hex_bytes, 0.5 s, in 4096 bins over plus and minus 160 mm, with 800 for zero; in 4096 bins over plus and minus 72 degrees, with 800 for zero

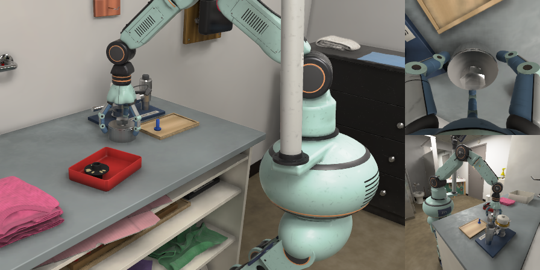R -228 570 1365, 1 100 -1, -6 -1 -100, 95, tips 0 -54 147, 49 29 147, -48 28 146. Base. Camera 607, 3 39 92, 100 -7 0

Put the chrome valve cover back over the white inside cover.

80080080080080080084C8008717F27087717D98F87727CE800800800
